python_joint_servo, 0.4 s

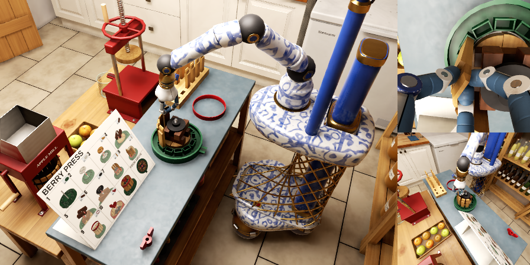R joints -47 43 -20 83 10 53 -125, 527 295 165, 10 -5 -99, -88 45 -11, 6, tips 0 -13 146, 7 7 144, -7 7 143. Torso joints 579. Base. Camera -34 1184 1164, 28 -61 -74, -90 -43 1
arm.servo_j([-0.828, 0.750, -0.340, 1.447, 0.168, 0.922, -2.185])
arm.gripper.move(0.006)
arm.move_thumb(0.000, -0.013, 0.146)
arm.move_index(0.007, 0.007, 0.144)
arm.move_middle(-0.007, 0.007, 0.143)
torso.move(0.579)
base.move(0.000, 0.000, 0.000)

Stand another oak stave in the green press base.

arm.servo_j([-0.827, 0.754, -0.338, 1.448, 0.169, 0.914, -2.185])
arm.gripper.move(0.000)
arm.move_thumb(0.000, -0.009, 0.144)
arm.move_index(0.005, 0.004, 0.142)
arm.move_middle(-0.006, 0.004, 0.142)
